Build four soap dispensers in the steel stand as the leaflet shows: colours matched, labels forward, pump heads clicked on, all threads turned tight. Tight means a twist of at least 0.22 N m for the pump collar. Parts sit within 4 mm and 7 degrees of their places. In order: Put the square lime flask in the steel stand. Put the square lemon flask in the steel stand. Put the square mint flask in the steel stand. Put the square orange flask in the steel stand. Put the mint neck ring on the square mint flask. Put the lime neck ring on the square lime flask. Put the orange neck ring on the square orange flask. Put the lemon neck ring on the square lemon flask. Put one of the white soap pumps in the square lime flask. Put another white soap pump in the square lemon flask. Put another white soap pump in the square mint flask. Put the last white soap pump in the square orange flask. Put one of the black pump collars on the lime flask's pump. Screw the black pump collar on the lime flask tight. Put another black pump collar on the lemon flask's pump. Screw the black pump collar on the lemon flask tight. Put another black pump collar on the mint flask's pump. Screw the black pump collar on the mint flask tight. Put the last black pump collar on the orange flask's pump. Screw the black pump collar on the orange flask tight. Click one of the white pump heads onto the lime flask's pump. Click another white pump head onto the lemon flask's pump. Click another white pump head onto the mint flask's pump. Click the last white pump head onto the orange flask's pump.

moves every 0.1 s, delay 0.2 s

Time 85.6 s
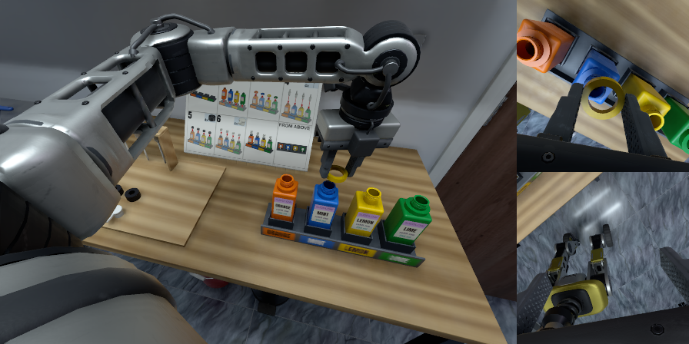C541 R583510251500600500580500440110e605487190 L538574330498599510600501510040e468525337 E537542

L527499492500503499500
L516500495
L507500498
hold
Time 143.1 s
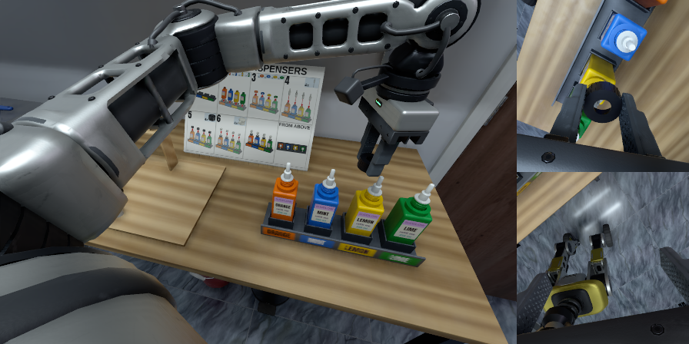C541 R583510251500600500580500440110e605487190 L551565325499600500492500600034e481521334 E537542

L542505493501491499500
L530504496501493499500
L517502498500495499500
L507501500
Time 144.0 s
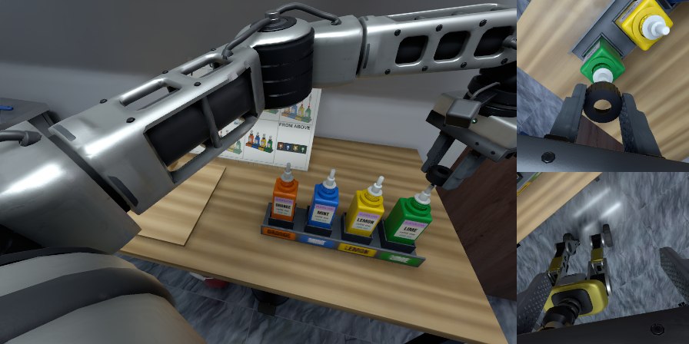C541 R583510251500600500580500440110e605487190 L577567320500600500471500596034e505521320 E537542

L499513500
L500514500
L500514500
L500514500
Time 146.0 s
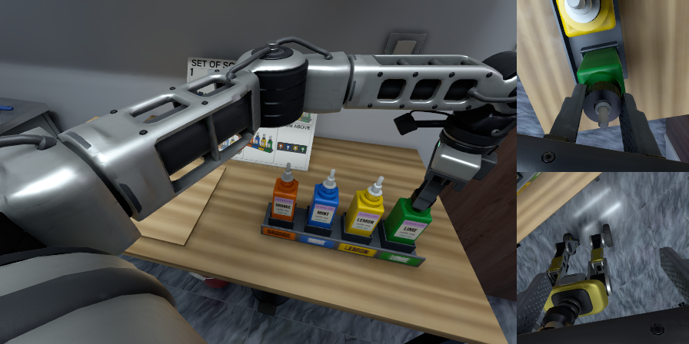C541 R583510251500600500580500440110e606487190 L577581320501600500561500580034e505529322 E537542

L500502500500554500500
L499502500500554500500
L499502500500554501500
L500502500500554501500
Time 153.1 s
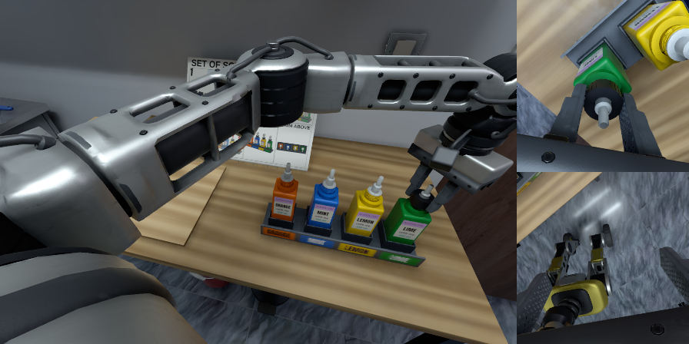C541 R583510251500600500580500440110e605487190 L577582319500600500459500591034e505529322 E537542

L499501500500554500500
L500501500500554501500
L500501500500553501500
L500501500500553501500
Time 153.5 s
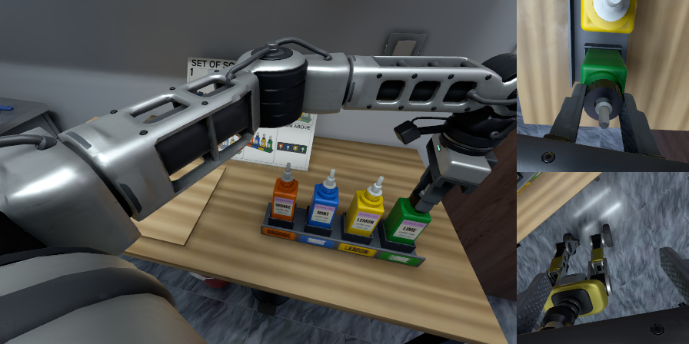C541 R583510251500600500580500440110e605487190 L577582320501600500539499592034e504529322 E537542

L499501500499554501500
L499501500499554501500
L499501500500554500500
L499501500500554500500
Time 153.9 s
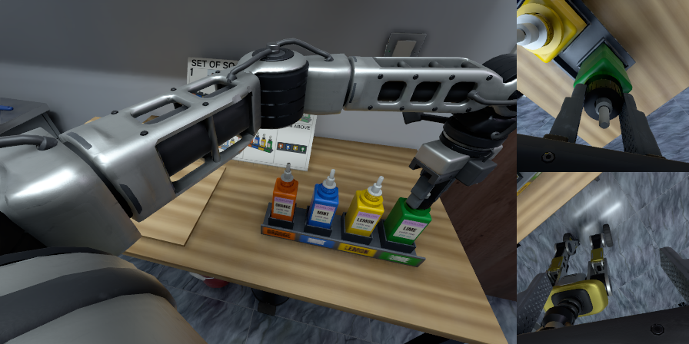C541 R583510251500600500580500440110e605487190 L577582320500600500594500534034e505529322 E537542

L500501501500553501500
L500501501500553501500
L500501500500554501500
L500501500500554501500
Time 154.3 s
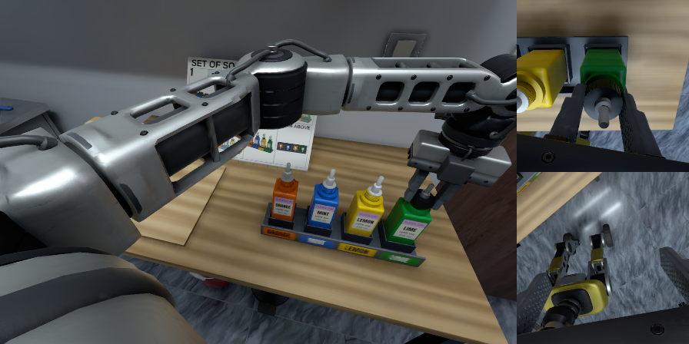C541 R583510251500600500580500440110e606487190 L577582320501600500584499446034e504530322 E537542

L500501500500552500500
L500500500500535500500
L500500500500514500500
hold
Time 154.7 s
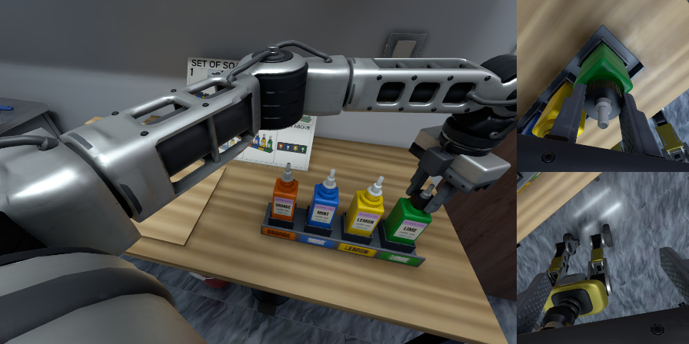C541 R583510251500600500580500440110e606487190 L577582320500600500522500403034e505530322 E537542

hold
L500500500500500500510
hold
hold
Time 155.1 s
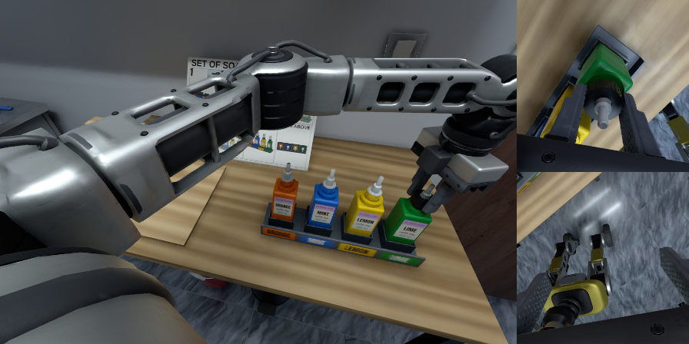C541 R583510251500600500580500440110e605487190 L577582320500600500517500401034e505530322 E537542

hold
L500500500500491500500
L500500500500470500500
L500500500500453500500
L500500500500448500500
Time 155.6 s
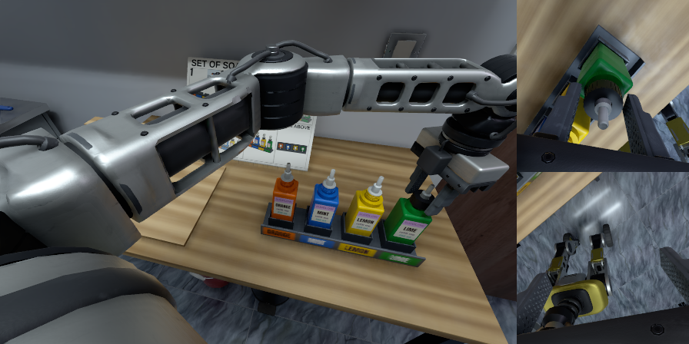C541 R583510251500600500580500440110e605487190 L577582319500600500522500402044e505530322 E537542

L500500500500447500500
L500500500500446500500
L500500500500446500500
L500500500500446500500
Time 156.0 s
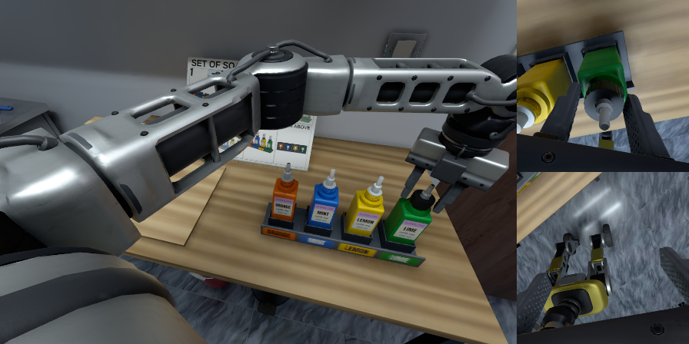C541 R583510251500600500580500440110e605487190 L577582320500600500583500444044e505530322 E537542

L500500500500446500500
L500500500500447500500
L500500500501447500500
L500500500501446500500
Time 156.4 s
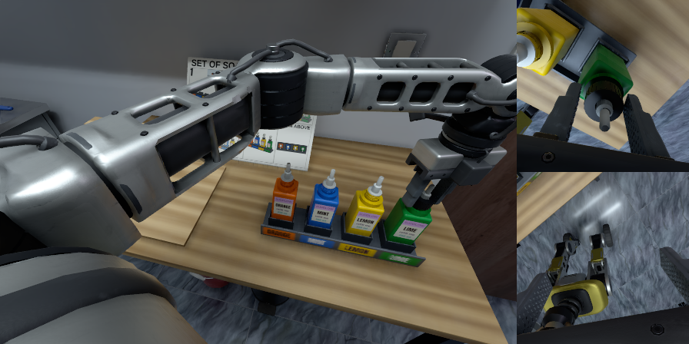C541 R583510251500600500580500440110e605487190 L577582320500600500599500513044e505530322 E537542

L500500500500446500500
L500500500500447500500
L500500500500447500500
L500500500500446499500
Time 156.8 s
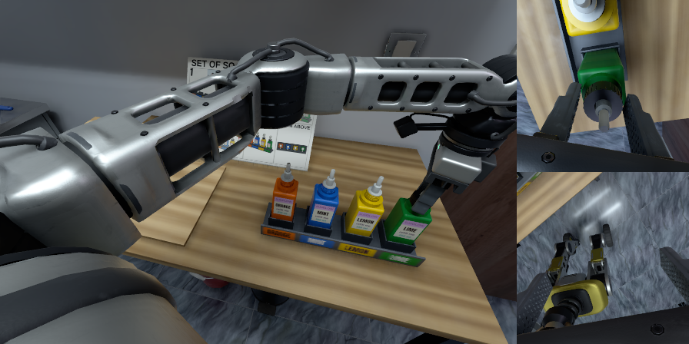C541 R583510251500600500580500440110e605487190 L577582320500600500549500587044e505529321 E537542

L500500500500446499500
L500500500500446500500
L500500500500446500500
L500500500500447500500
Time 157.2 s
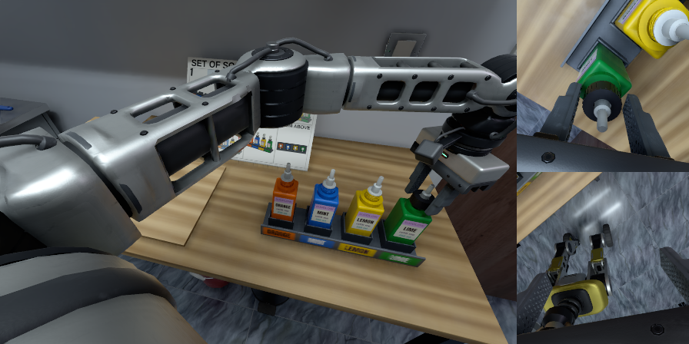C541 R583510251500600500580500440110e605487190 L577582320500600500480500598044e504529322 E537542

L500500500500447500500
L500500500500446500500
L500500500500446500500
L500500500500447500500
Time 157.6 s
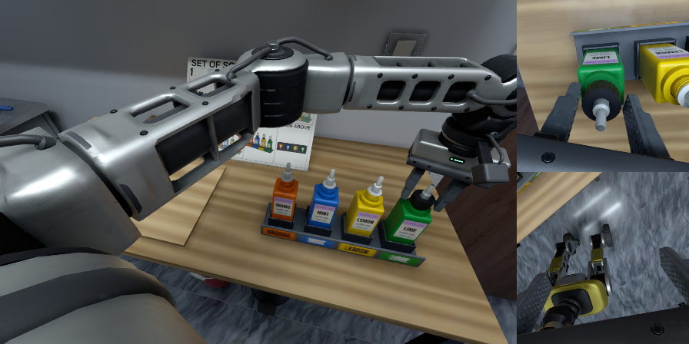C541 R583510251500600500580500440110e605487190 L577582320500600500410500543044e505529322 E537542

L500500500500447500500
L500500500500446500500
L500500500500446500500
L500500500500446500500
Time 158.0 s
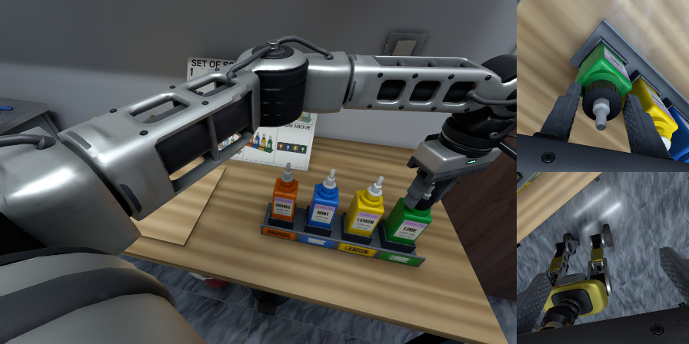C541 R583510251500600500580500440110e605487190 L577582320500600500404500473044e504529322 E537542

L500500500500455500500
L500500500500476500500
hold
hold
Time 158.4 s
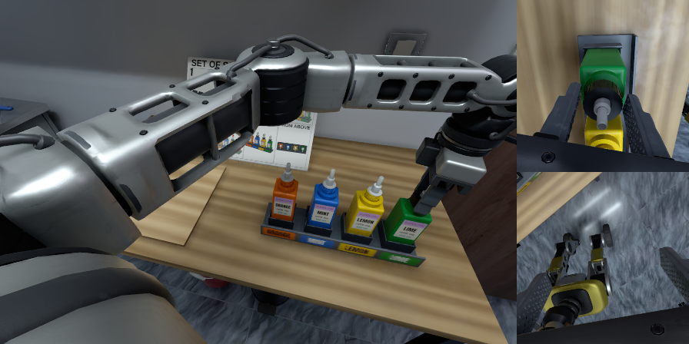C541 R583510251500600500580500440110e605487190 L577582320500600500459500409044e504528322 E537542

L500500500500500500485
hold
hold
hold
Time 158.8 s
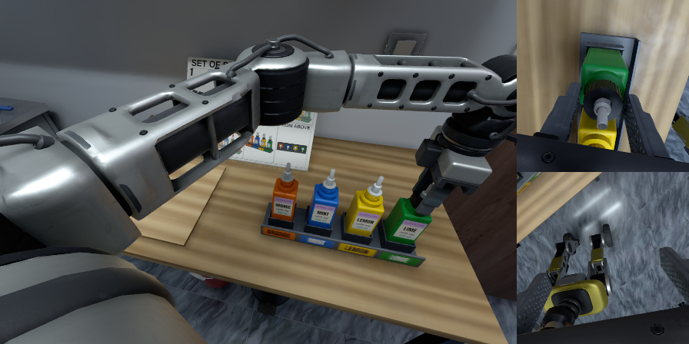C541 R583510251500600500580500440110e605487190 L577582320500600500465500406044e504528322 E537542

L500500500500509500500
L500500500500530500500
L500500500500547501500
L500500500500553501500
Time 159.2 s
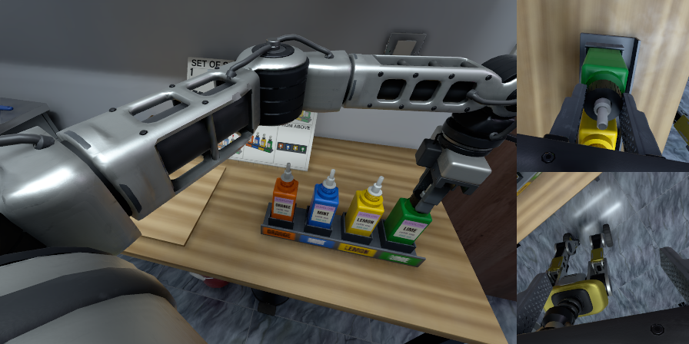C541 R583510251500600500580500440110e605487190 L577582320500600500460500408034e504528322 E537542

L499500500500554500500
L499500500500554500500
L499500500500553501500
L500500500500553501500
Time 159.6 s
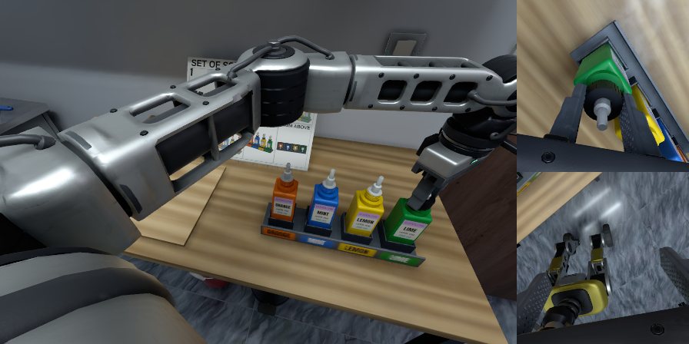C541 R583510251500600500580500440110e605487190 L577582320500600500408500461034e504529322 E537542

L500501500500554501500
L499500500500554501500
L499500500500554500500
L499501500500554500500
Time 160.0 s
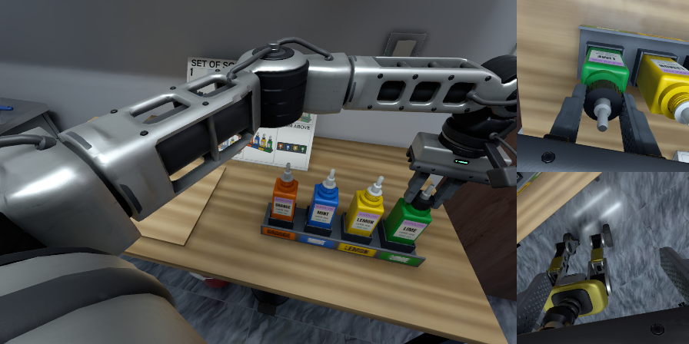C541 R583510251500600500580500440110e605487190 L577583320500600500409500541034e505529322 E537542

L500501500500553500500
L500501500500553501500
L500501500500554501500
L500501500500554500500
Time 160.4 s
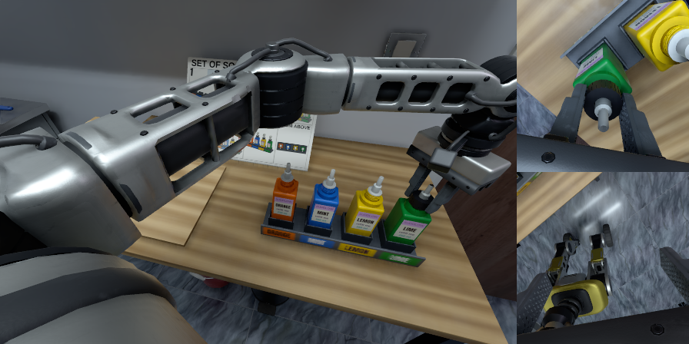C541 R583510251500600500580500440110e605487190 L577583320501600500468500595034e504529322 E537542

L499500500500554500500
L499500500500554500500
L500501500500554501500
L500501500500554501500
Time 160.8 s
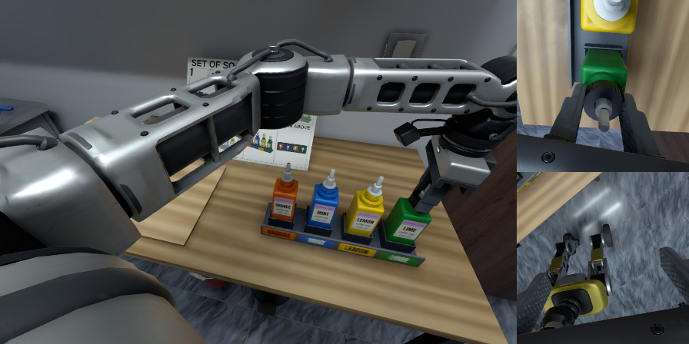C541 R583510251500600500580500440110e605487190 L577583320500600500538500592034e504529322 E537542

L499501500500553501500
L499500500499553501500
L499500500499554501500
L500501500500554501500
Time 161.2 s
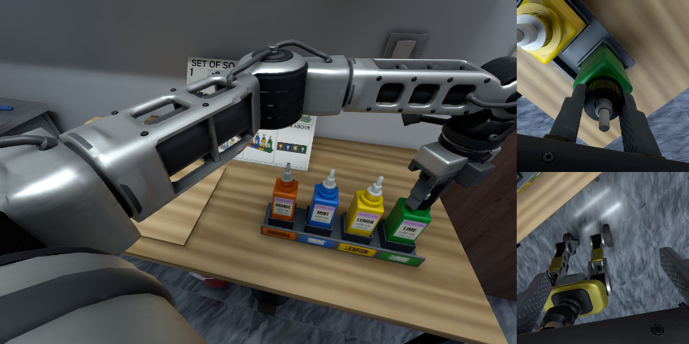C541 R583510251500600500580500440110e605487190 L577583320501600501597499525034e504530322 E537542

L500501500500554501500
L500500500500554501500
L499500501500554500500
L499500501500554500500
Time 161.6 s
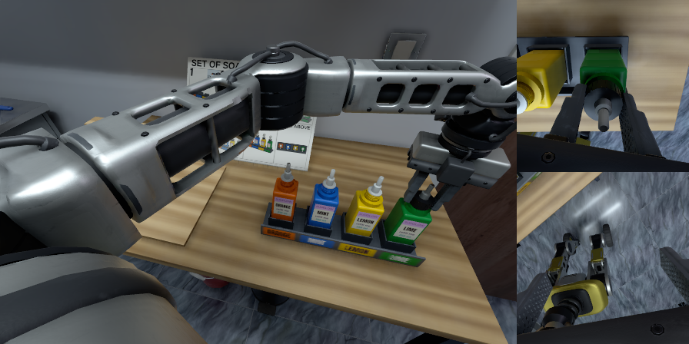C541 R583510251500600500580500440110e606487190 L577583319500600500584500446034e505530322 E537542

L500500500500545500500
L500500500501524500500
hold
hold
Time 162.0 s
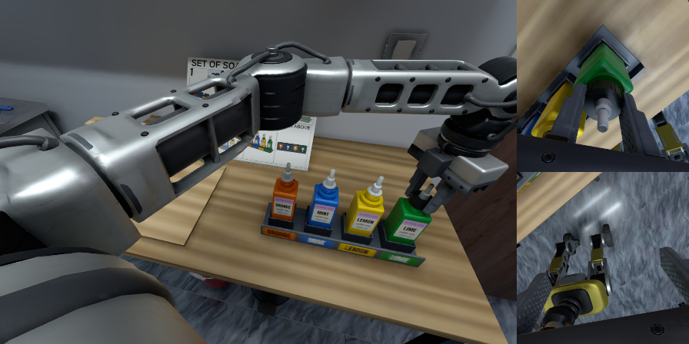C541 R583510251500600500580500440110e606487190 L577583320500600500523500403034e504530322 E537542

L500500501500500500510
hold
L500500500
hold
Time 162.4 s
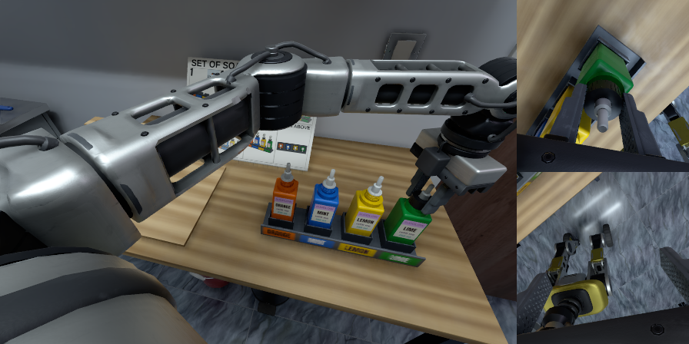C541 R583510251500600500580500440110e605487190 L577583320500600500517500401034e504530322 E537542

L500500500500498500500
L500500500500481500500
L500500500500460500500
L500500500500449500500
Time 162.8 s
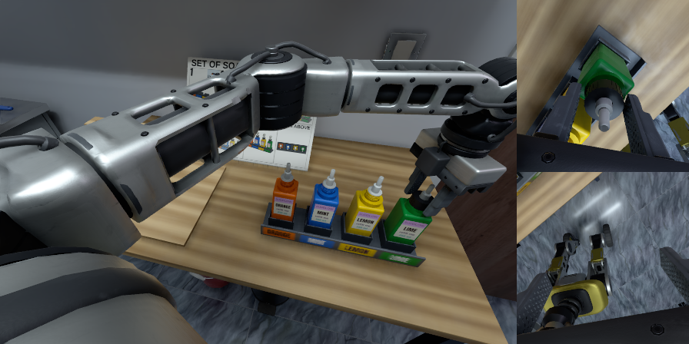C541 R583510251500600500580500440110e605487190 L577583320500600500518500402044e504530322 E537542

L500500500500446500500
L500500500500446500500
L500500500500446500500
L500500500500446500500
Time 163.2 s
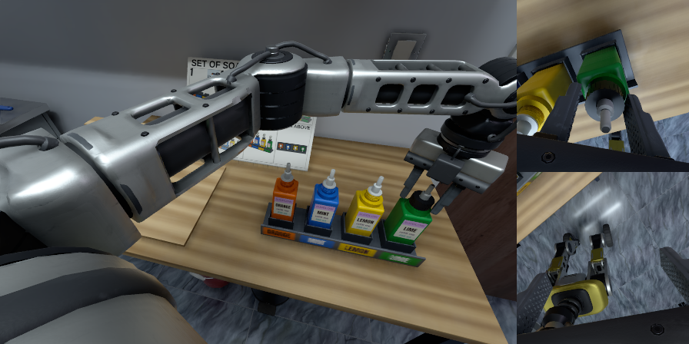C541 R583510251500600500580500440110e605487190 L577583320500600500577500437044e504530322 E537542

L500500500500446500500
L500500500500446500500
L500500500500446500500
L500500500500446500500
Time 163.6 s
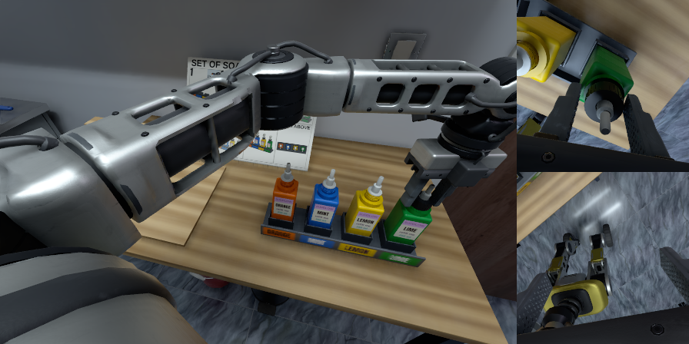C541 R583510251500600500580500440110e605487190 L577583320500600500599500514044e505530322 E537542

L500500500501446500500
L500500500501446500500
L500500499500446499500
L500500500500446499500
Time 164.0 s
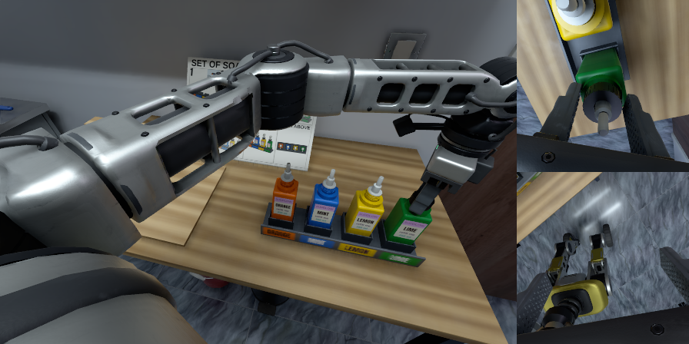C541 R583510251500600500580500440110e605487190 L577583320500600500556500583044e505530321 E537542

L500500500500446500500
L500500500500446500500
L500500500500446500500
L500500500500446500500
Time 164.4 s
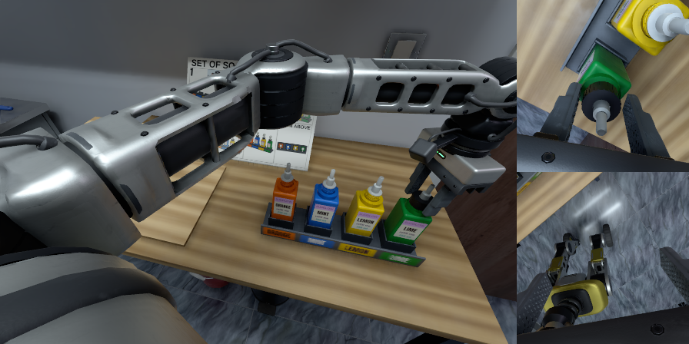C541 R583510251500600500580500440110e606487190 L577583320500600500477500597044e505530322 E537542

L500500500500446500500
L500500500500446500500
L500500500500446500500
L500500500500446500500
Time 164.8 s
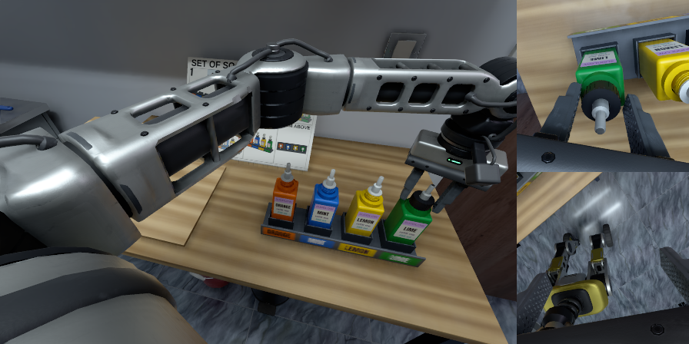C541 R583510251500600500580500440110e606487190 L577583320500600500419500558044e505529322 E537542

L500500500500446500500
L500500500501446500500
L500500500501448500500
L500500500500465500500
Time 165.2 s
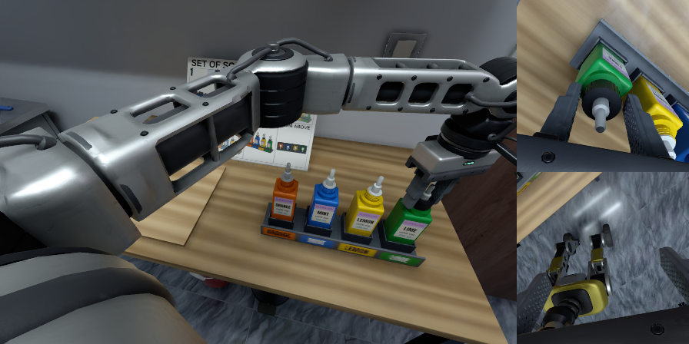C541 R583510251500600500580500440110e605487190 L577583320500600500405500469044e504529322 E537542

L500500500499486500500
hold
L500500500500500500485
hold
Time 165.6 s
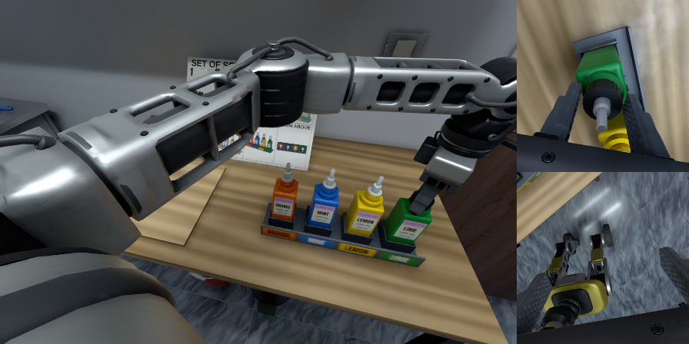C541 R583510251500600500580500440110e605487190 L577583320500600500433500426044e504529322 E537542

hold
hold
hold
hold
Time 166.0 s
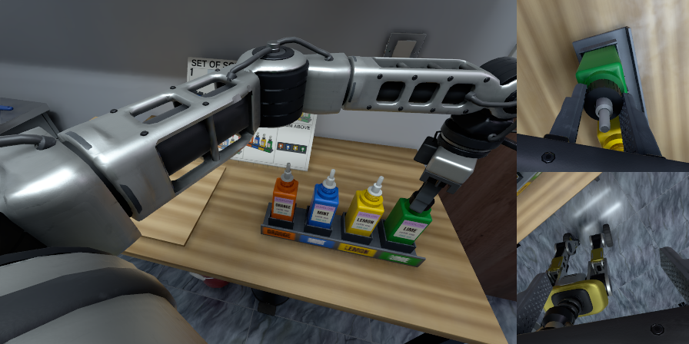C541 R583510251500600500580500440110e605487190 L577583320500600500433500426034e504529322 E537542

L500500500500523500500
L500500500500546500500
L500500500500553500500
L500501500500553500500
L500501500500553500500
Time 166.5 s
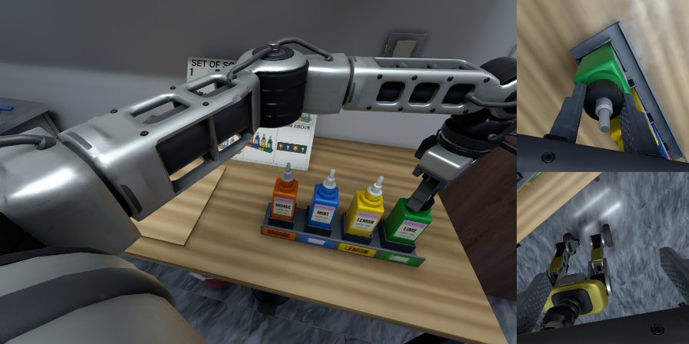C541 R583510251500600500580500440110e605487190 L577583320500600500412500452034e504529322 E537542

L500501499500553500500
L500501499500553501500
L499501500500553501500
L499501500500553501500
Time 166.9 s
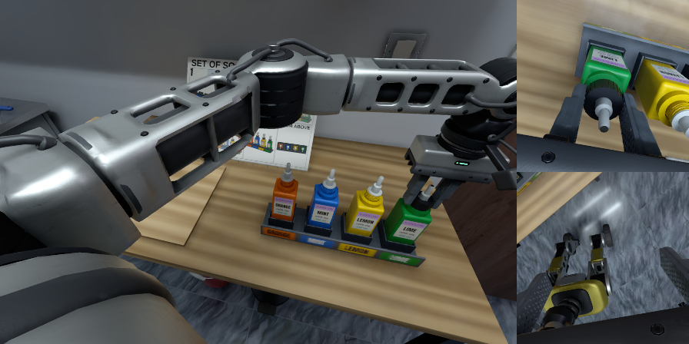C541 R583510251500600500580500440110e605487190 L577583320501600500405500531034e504529322 E537542

L499501500500554500500
L499501500500554501500
L500501501500553501500
L500501500500553501500
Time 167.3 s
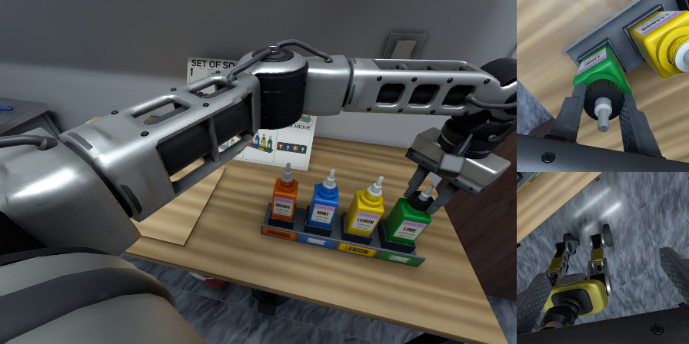C541 R583510251500600500580500440110e605487190 L577583319501600500458500591034e504530322 E537542

L500501500500553500500
L500501500500554500500
L500501500500554500500
L500501500499553500500
